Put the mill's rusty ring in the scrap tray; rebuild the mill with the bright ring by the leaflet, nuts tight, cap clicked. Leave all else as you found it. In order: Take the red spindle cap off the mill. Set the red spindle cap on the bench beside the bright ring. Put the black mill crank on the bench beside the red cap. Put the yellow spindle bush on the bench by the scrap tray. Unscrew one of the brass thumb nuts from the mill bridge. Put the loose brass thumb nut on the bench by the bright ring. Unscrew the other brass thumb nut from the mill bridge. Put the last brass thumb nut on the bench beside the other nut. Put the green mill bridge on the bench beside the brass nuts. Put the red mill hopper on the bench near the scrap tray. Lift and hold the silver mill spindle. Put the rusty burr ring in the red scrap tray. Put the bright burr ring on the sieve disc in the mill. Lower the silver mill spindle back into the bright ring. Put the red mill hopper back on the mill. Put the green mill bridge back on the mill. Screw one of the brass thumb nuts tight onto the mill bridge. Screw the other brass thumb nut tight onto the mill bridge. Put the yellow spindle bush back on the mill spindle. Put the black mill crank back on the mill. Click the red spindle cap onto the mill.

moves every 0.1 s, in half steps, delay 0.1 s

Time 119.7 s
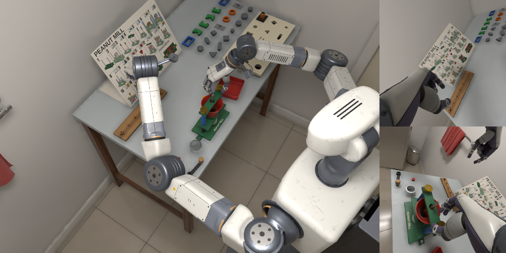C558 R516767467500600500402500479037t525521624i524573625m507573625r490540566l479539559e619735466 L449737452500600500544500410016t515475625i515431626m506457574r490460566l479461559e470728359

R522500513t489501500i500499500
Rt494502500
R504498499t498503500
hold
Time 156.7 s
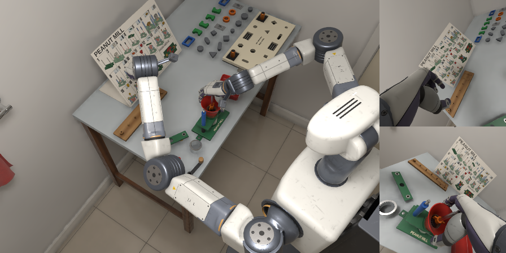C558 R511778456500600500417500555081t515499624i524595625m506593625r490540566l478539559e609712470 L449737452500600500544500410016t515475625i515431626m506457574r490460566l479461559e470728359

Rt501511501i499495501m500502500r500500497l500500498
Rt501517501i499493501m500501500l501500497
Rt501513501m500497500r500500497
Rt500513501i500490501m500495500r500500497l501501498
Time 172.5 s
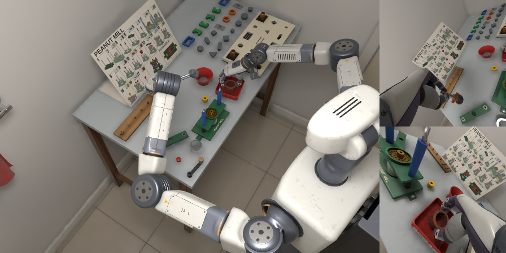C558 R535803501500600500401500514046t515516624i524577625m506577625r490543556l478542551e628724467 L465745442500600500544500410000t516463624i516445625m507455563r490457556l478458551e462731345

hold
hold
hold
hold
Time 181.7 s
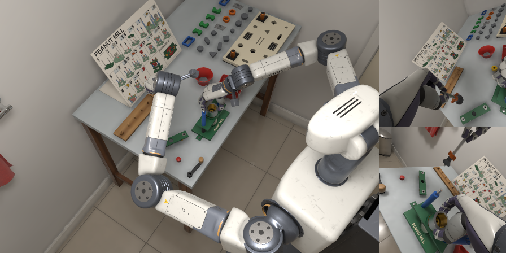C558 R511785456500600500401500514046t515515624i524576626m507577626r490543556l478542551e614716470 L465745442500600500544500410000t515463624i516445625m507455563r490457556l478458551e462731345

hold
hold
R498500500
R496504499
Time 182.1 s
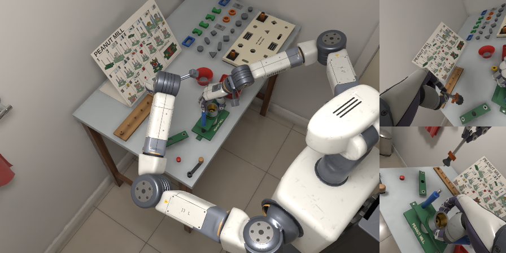C558 R511785456500600500401500514046t515515624i524576626m507577626r490543556l478542551e614716470 L465745442500600500544500410000t515463624i516445625m507455563r490457556l478458551e462731345

R498508500
R500508500
R500508500
R500508498
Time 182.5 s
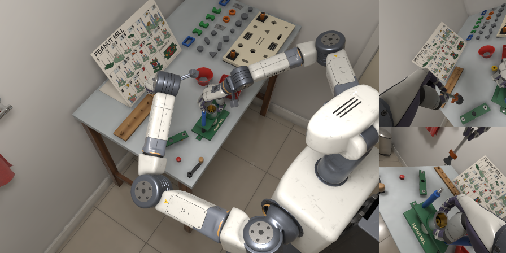C558 R511787456500600500401500514046t515515624i524576626m507577626r490543556l478542551e613716469 L465745442500600500544500410000t515463624i516445625m507455563r490457556l478458551e462731345

R500508498
R500506500
R500506500
R500498500
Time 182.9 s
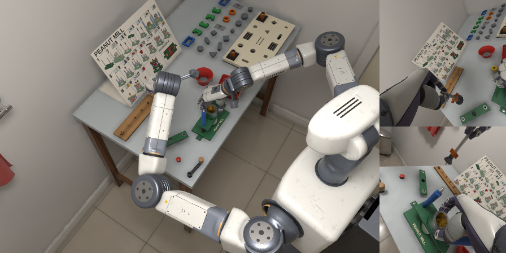C558 R511788456499600500401499514046t515515624i524576626m507576626r490543556l478542551e613717469 L465744442499600500544500410000t515463624i516445625m507455563r490457556l478458551e462731345

hold
hold
hold
L502498500
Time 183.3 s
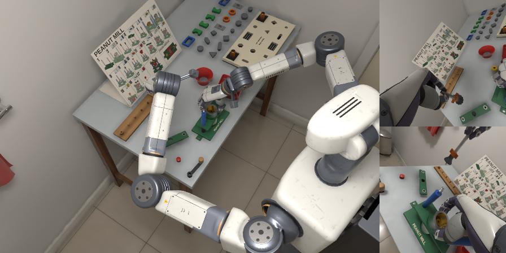C558 R511787456500600500401500514046t515515624i524576626m507576626r490543556l478542551e613717469 L465745442500600500544500410000t515463624i516445625m507455563r490457556l478458551e462731345

hold
hold
hold
hold
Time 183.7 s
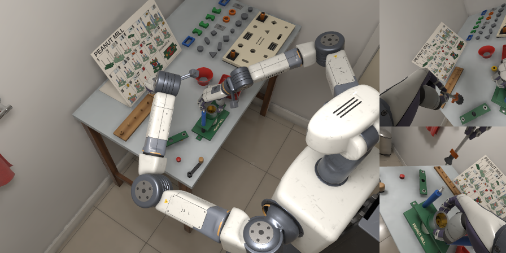C558 R511787456500600500401500514046t515515624i524576626m507576626r490543556l478542551e613717469 L465745442500600500544500410000t515463624i516445625m507455563r490457556l478458551e462731345

hold
Rt501512499i499494499
Rt501505500i500497500m500497500
Rt500499500i500501500m500501500
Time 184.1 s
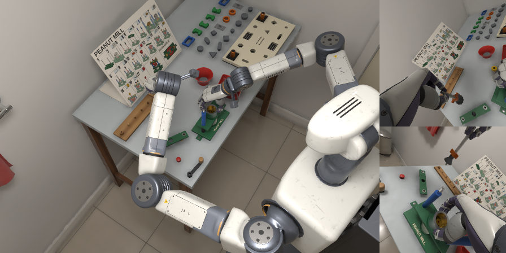C558 R511787456500600500401500514046t515515625i524576626m507576626r490543556l478542551e613717469 L465745442500600500544500410000t515463624i516445625m507455563r490457556l478458551e462731345

R500494500t500498500i500503500m500503500
R500472500500502500500t500496500i500505500m500505500
R502446500500508500500t500499500i500503500m500503500r500499501l500499501
R501418506500518500500t500494500i500507500m500507500r500500503l501498502
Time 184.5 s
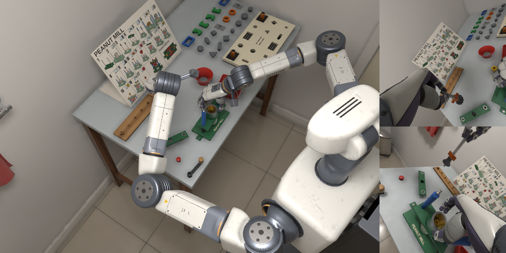C558 R510784456500600500401500516054t515512625i524580626m507580626r490542556l478542551e613716469 L465745442500600500544500410000t515463624i516445625m507455563r490457556l478458551e462731345

R499402514500528500500t500483500i500518500m500517500r500499503l501498503
R497400534500532500500t500478499i500524499m500523500r500499506l501499505e502454498
R495412554500532500500r500500504e500454498
R492440578500532498500m499508499r500500504l500499503
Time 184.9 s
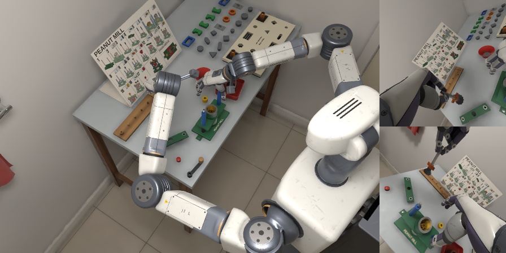C558 R510765461499600500406499534094t515492624i524602625m507601626r490541561l479539556e615709469 L465745442500600500544500410000t515463624i516445625m507455563r490457556l478458551e462731346

R489472594500532498500l500500502 L500496500
R491510602500532500500r500500502 L502486500
R490530604500532500500r500500502l501500502 L509468504
R491548600500532500500 L532456511
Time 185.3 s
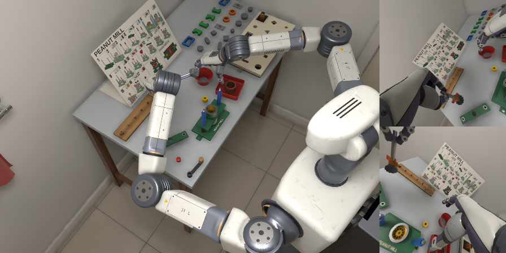C558 R508761480500600500417500555096t515489623i524606624m506605625r490541564l478539558e613706469 L465742442500600500544501410000t515463624i516445625m507455563r490457556l478458551e462730346

R491558594502534500500r500499501 L554456517
R492568588502534500500r500499501e462526498 L571462523
R491574584502534500500e456526495 L578472527
R492582576502532500500 L582482527500502500500
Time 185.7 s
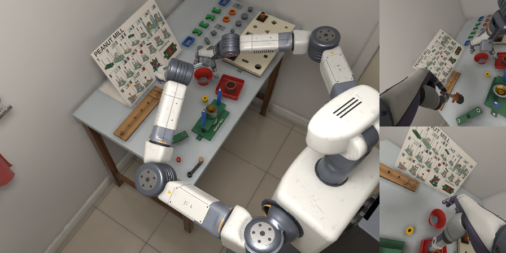C558 R506773500500600499432501574096t515489623i524606624m506605625r490540566l479539560e606711469 L476734446499600500544500410000t515463624i516445625m507455563r490457556l478458551e465725352

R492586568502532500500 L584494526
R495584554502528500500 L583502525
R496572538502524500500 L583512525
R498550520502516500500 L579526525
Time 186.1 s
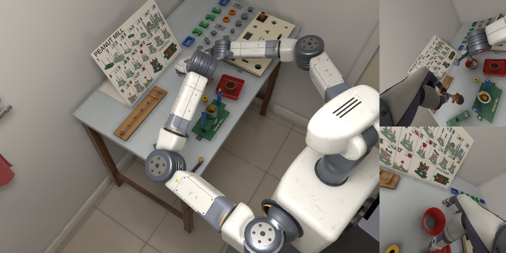C558 R505790513500600500449500586096t515489623i524606624m506605625r490540566l479539560e596719467 L494734452499600500543501410000t515463624i516445625m507455563r490457556l478458551e472724361

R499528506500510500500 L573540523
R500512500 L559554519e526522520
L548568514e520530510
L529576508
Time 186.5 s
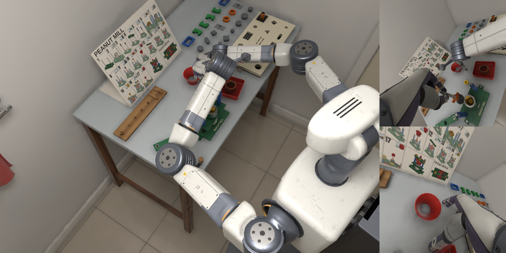C558 R505795515500600499455501589096t515489623i524606624m506605625r490540566l479539560e592723466 L508743456499600500543500410000t515463624i516445625m507455563r490457556l478458551e479727367

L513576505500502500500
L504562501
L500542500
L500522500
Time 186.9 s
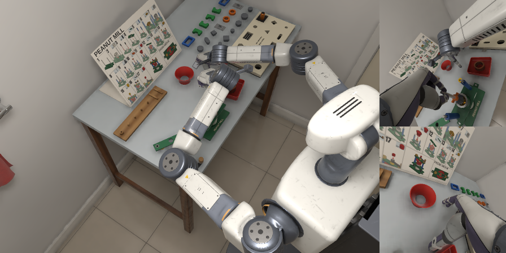C558 R505795515500600500455500589096t515489623i524606624m506605625r490540566l479539560e592723466 L511757457499600500542500409000t515463624i516445625m507455563r490457556l478458551e481735367

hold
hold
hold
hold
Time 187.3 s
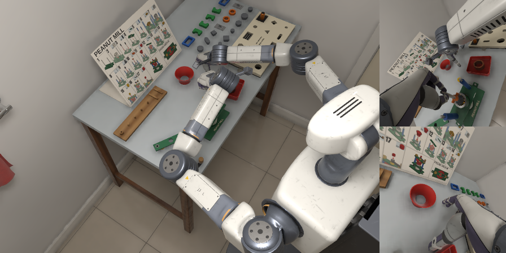C558 R505795515500600500455500589096t515489623i524606624m506605625r490540566l479539560e592723466 L511759457499600500542500409000t515463624i516445625m507455563r490457556l478458551e481737366

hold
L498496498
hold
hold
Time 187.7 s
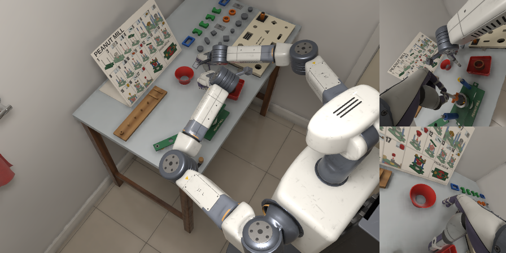C558 R505795515500600500455500589096t515489623i524606624m506605625r490540566l479539560e592723466 L510759457499600500542500409000t515463624i516445625m507455563r490457556l478458551e481737366

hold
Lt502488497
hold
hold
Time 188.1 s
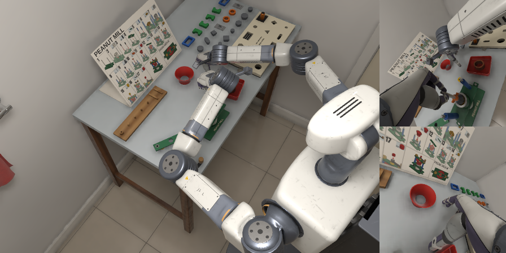C558 R505795515500600500455500589096t515489623i524606624m506605625r490540566l479539560e592723466 L510759457499600500542500409000t515464624i516445625m507455563r490457556l478458551e480737366

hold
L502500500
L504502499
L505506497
